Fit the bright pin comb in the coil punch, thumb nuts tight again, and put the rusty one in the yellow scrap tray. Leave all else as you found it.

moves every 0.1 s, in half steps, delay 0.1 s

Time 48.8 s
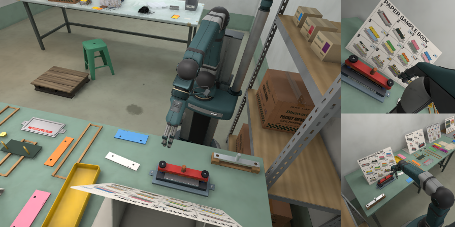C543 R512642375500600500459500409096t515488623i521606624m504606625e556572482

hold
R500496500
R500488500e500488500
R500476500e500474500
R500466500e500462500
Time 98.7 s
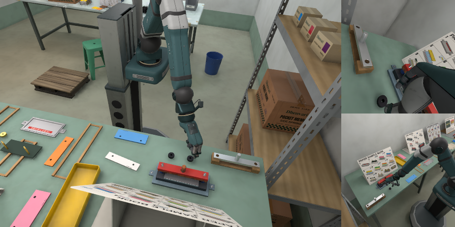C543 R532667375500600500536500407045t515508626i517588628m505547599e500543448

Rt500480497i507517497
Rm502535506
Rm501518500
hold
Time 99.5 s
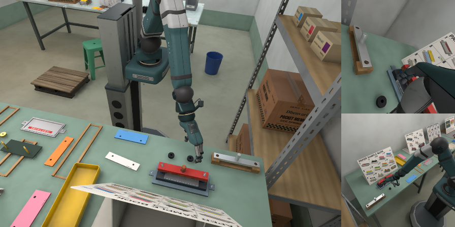C543 R532664375500600500536500407082t515498625i524595626m506595625e498540452

R484438470501522488500t500509500i500489500m500488500
R480460461501528484500t500512500i500488500m500488500
R479482459503530483500i500489500m500495500
R476498458502530481500t500503500i500495500m500495500
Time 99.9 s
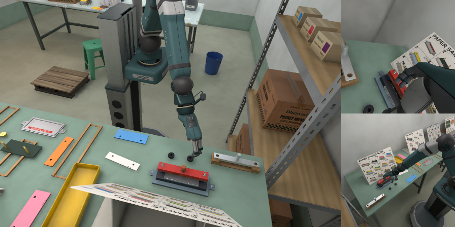C543 R529653369510599500520498402053t515513625i524581626m506581625e495538454

R476504458501530482500t500502500i500497500m500496500
R476504458501530482500m500499500
R475506459500530480500t501508499i500495499m500497499
R475506459498528481500t500502500i500498500m500498500
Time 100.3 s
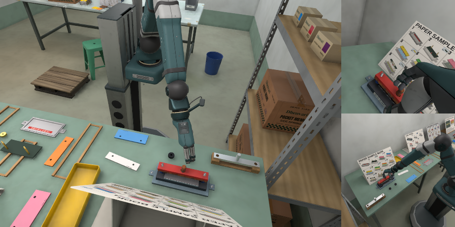C543 R526653360523597498498499400046t515516625i524577626m506578625e494541449

R478508462499526483500i500501500m500499500
R481518467500522485500
R485532476499516489500
R492540486499510494500
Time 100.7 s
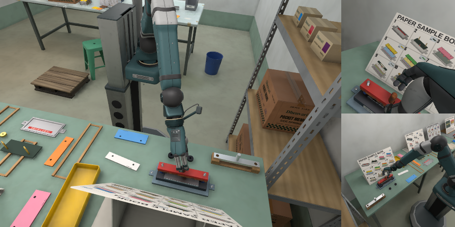C543 R522656352534594493480500402043t515518625i524576625m506576625e493545444

R495544494
R497542499
R498536501
R498522501
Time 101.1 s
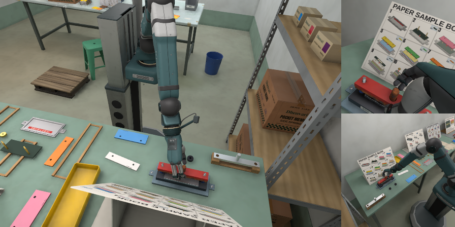C543 R521666351535593492477500403043t515518625i524577625m506576625e494550439

hold
hold
Rt500505500i500495500m500495500
hold
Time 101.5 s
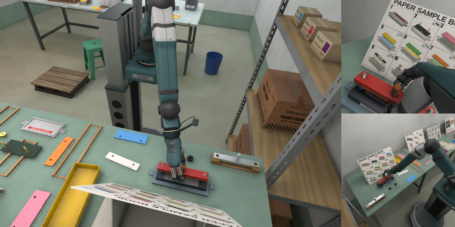C543 R521667351535593492477500403041t515519625i524575625m506575625e494550438

Rt500505500i500495500
Rt500505500i500495500m500496500
Rt500505500i500495500m500496500
Rt500505500i500495500m500496500
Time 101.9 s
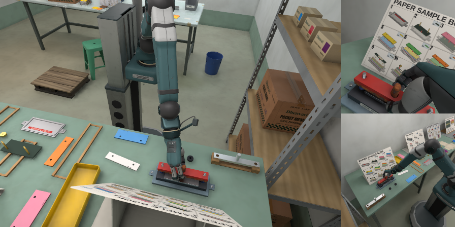C543 R521667351535593492477500403028t515526625i524568626m506569625e494550438

Rt500501499i500497500m500496500
Rt500504499m500499500
Rt501511497i499495498m500497498
Rt501518496i499493498m500494498
Rt501519495i499492498m500493498
Rm500493498
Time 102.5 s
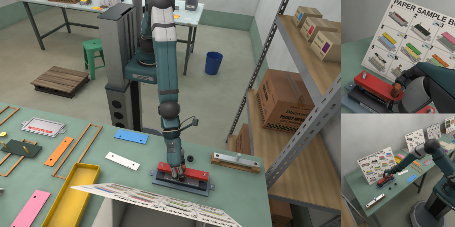C543 R521667351535593492477500403025t515527624i524567625m506568625e494550438

R500496500
R502482499i499491497
R502466499
R501456502
R500456500
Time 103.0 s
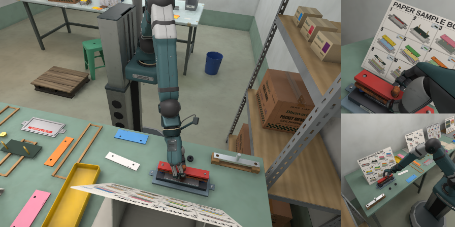C543 R521663351535593492477500403025t515527624i524567625m506567625e493547441

R500460500
R500468500
R501482502
hold
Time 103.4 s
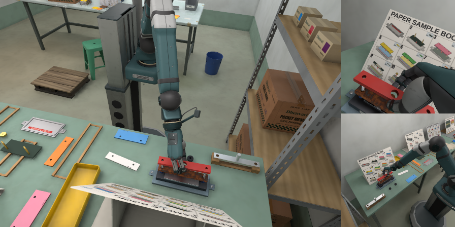C543 R521655351535593492477500403025t515527624i524567625m506568625e492544445

hold
hold
R501498526500498500500
R500498553t503517495i498492498
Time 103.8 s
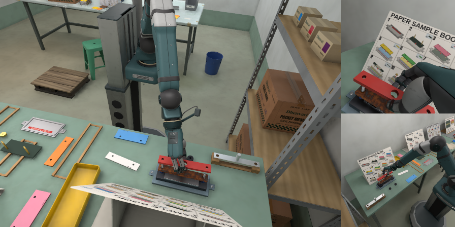C543 R521655353535593492478500402025t515527624i524567625m506568625e492544446

R502498581500496500500
R503506593503494501500
R504528591503494501500
R504556575501494502500
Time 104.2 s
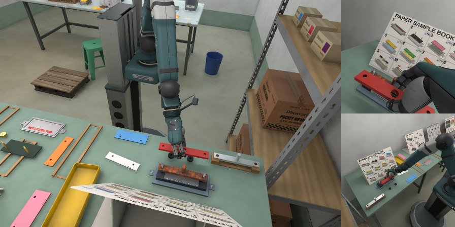C543 R521657370535593493481500402025t516528624i523567625m506568625e492538453

R503580545
R503588516
R502574504
R501554502
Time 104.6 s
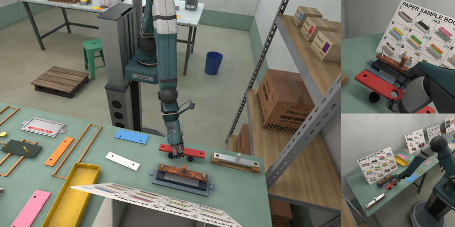C543 R522675376535594494483500401025t516528624i523567625m506568625e495545444

R501536502500500500500
R501526502t501512497i500493499m500494498
R500514500t500504499i500498499m500498499
Rt500499500i500501500m500501500
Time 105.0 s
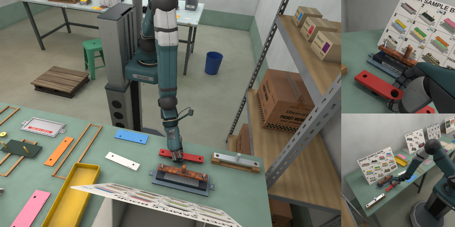C543 R522680376535594494483500401026t516527624i524568625m507568625e496549440

Rt500497500i499503500m500503500
Rt500495500i499505500m500505500
Rt500491500i500508500m500507500
Rt500494500i501505500m500505500
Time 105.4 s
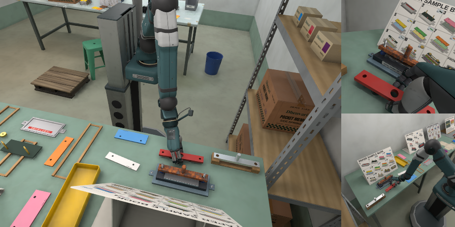C543 R522680376535594494483500401037t516521624i523573625m507573625e496550440

Ri501502500m500502500
hold
hold
R500478500t500499500i500501500m500501500
R500450500
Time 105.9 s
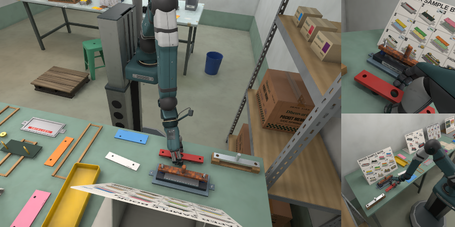C543 R522678376535594494483500401043t515518624i524576625m507576625e496549441

R500424500
R501412497
R500410480
R499420459500502500500
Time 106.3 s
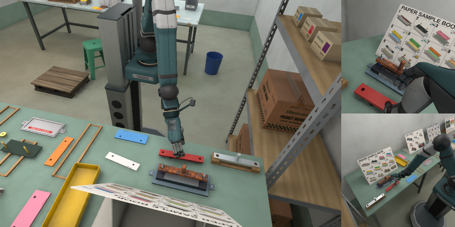C543 R522661375535594494483500402044t515517624i524576625m507576625e493539453

R499450430500506500500
R499482410499506498500
R499510410499506498500
R497522422499506498500
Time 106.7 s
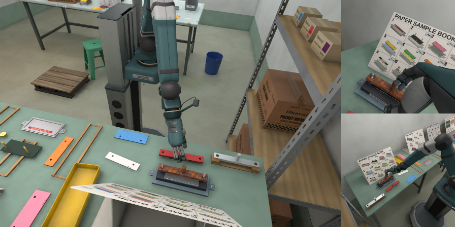C543 R522656357535593493478501402044t515517624i524576625m507576625e492541448

R496532447
R497540469
R498544486
R498544496
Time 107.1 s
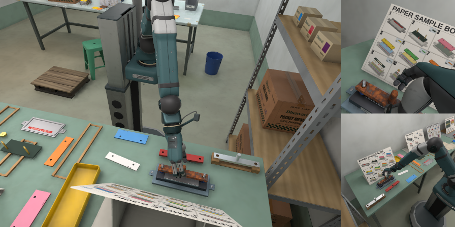C543 R521664351535593492477500403044t515517624i524577625m507576625e493549440

R498540501
R498534501
R498520501
hold
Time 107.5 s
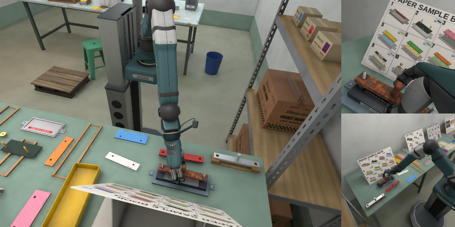C543 R521670351535593492477500403044t515517624i524577625m507576625e494552436

hold
Rt500505500i500495500m500495500
hold
Rt500505500i500495500m500495500
Rt500504500i500495500m500495500
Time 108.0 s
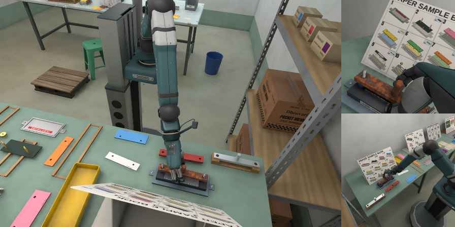C543 R521670351535593492477500403036t516521624i524572625m507572625e494552436

Rt500504500i500495500m500495500
Rt500504500i500495500m500495500
Rt499505500i500495500m500495500
Rt499505500i500495500m500495500
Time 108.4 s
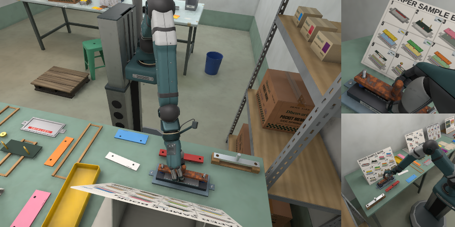C543 R521670351535593492477500403025t516526625i524566625m507566625e494552436

Rt499500500i500495500m500499500
Rt501509497i499496498m500496498
Rt502520494i498492497m499492496
Rt503527490i498489496m499488495
hold
Ri498488496
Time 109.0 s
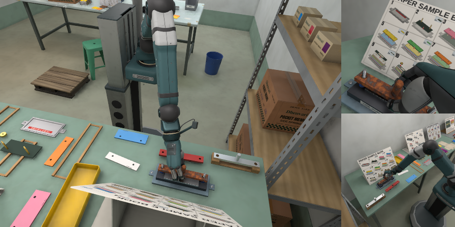C543 R521670351535593492477500403020t515529624i524564625m506564625e494552436

R499496498t502525491
R499482498m499488495
R500468500
R500456500
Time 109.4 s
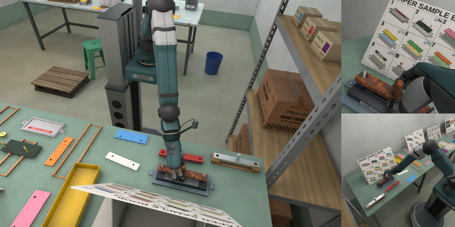C543 R521669351535593492477500403020t515529624i523564625m506564625e494551438

R500452500
R500450500
R500446500
R500452500
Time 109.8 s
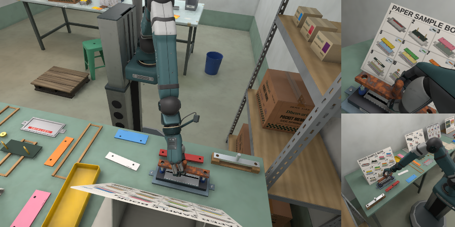C543 R521658351535593492477500403020t515529624i523564625m505564625e493546443

R500462500
R501478502
hold
hold
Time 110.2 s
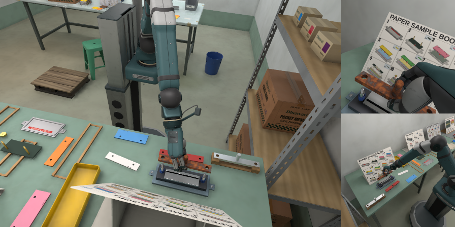C543 R521653351535593492477500403020t515529624i523564625m505564625e492544446

hold
R485478505503506497500
R467464511506514493500
R448468517508522490500
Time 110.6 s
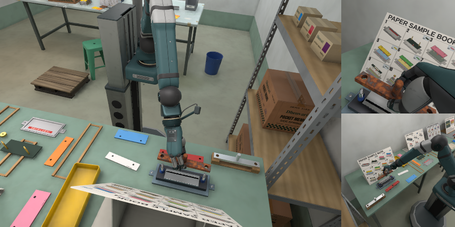C543 R518650351537593492472502404020t515529624i523564625m505564625e491541448

R435488521512528488500
R427498523514532487500
R427500523514534487500
R427498523512534488500
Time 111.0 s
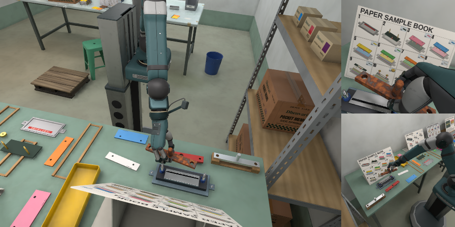C543 R505649356544590491453514413020t514529624i523564625m505564625e486538452

R427498523512534488500
R427500523512534488500
R427500523510534489500
R429498524510534489500
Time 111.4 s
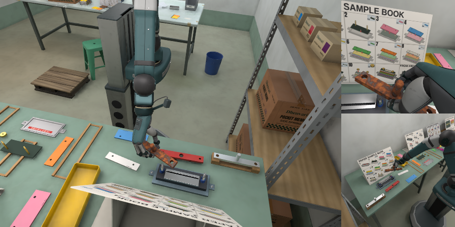C543 R490649360549586486435526429020t514529624i523564625m505564625e481536455

R429500524510534489500
R429498524510534489500
R429498524510534489500
R429498524508536490500
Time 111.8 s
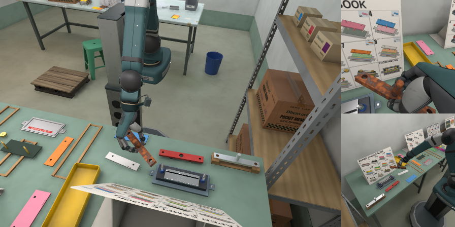C543 R475649366553582479421538452020t514529624i523564625m505564625e476535457

R429500524508536488500
R432500525508534490500
R431498523508534490500
R432498520508536490500
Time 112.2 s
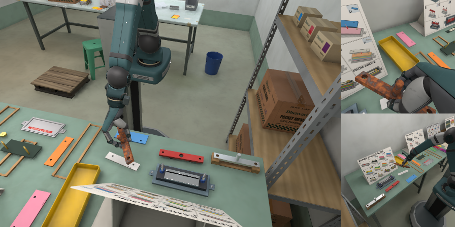C543 R463649369553580471416546472020t514529624i523564625m505564625e472535459

R431498516508536490500
R428500507507534490500
R426500492507534490500
R424500464507532490500
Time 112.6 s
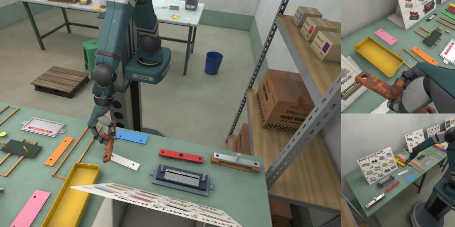C543 R447649369550577461416554500020t514529624i523564625m505564625e467536457

R427498437506526493500
R442498412503514497500
R460498398
R472498396500500500500
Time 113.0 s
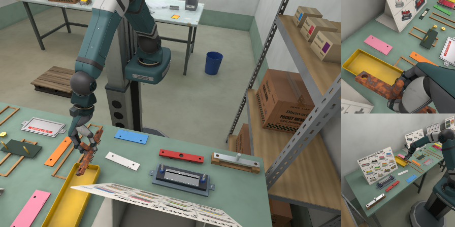C543 R436650353549577458418557509020t515529624i523564625m505564625e461545445

R477496403
R483496424498498501500
R488496450
R495496476
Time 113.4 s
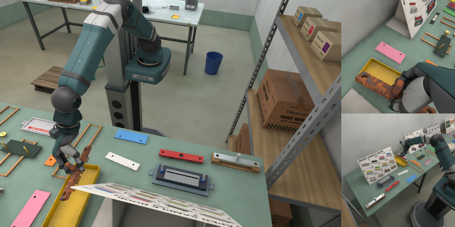C543 R432650337549577459418557508020t515529624i523564625m505564625e458557435

hold
hold
Rt503524492i499487496m500487494
hold
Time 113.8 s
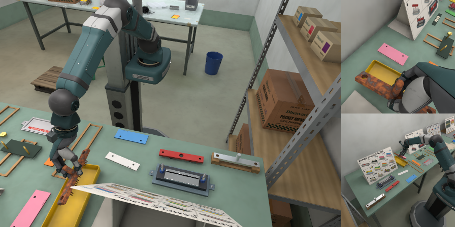C543 R432650336549577458418557508020t515529624i524564625m506564625e458557435

hold
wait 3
R498518501
R497542499
R499566498
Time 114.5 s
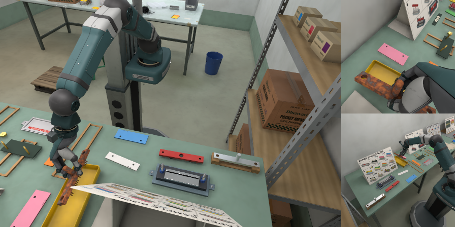C543 R432652336549577459418557508020t515529624i524564625m506564625e458559433

R498576496498498501500
R497576499
R497566499
R498550501
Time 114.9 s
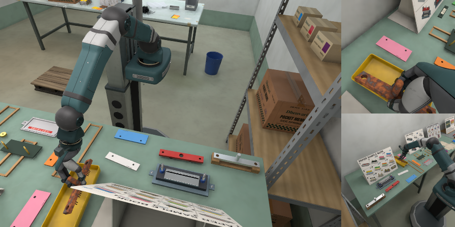C543 R432668335549577459418556507020t515529624i524564625m506564625e456567428

R499540503
R499528503
R500524500t502518495i499490497m500490496
R502510499t500506499i500496499m500496499
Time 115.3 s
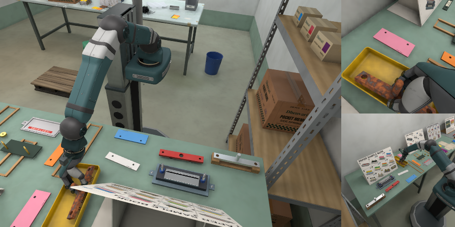C543 R432677335549577459418556507020t515529624i524564625m506564625e455571426

R503500503t500499500i500501500m500501500
Rt500497500i500504500m500504500
R504500500t500496500i500504500m500505500
hold
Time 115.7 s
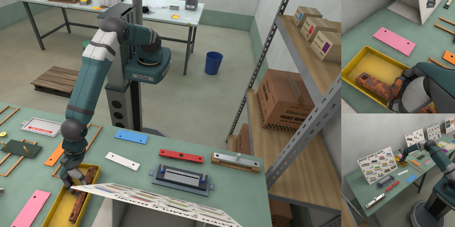C543 R432677335549576458418556507024t515527624i524567625m506566625e455571426

hold
Rt500497500m499504501
hold
R501500502t500496500m499505501
R500490504
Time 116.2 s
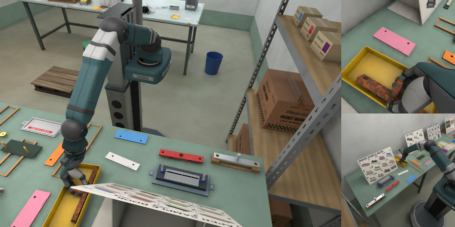C543 R432677335549576458418556506028t515525624i524569625m506568625e455571426

R496478506500502500500t499496500m500505501
R494470507m500503500
R493468508500502500500t499500500m500499500
R493460508t500502500i499498499
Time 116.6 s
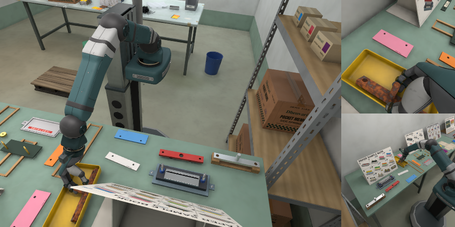C543 R431672336549576458418556508035t514522624i524571626m505572626e456567428

R494448505500502500500
R494428507i499498499m500499499
R498410514
R501406535500502500500m501499500
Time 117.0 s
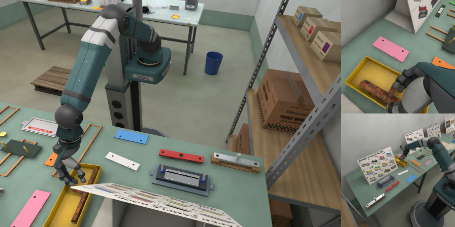C543 R430658338548576457418556508031t515524624i523569625m505570625e457559434

R507418558m501500500
R515446581502502499500i500501500
R523472597502502499500
R530490603501498502500
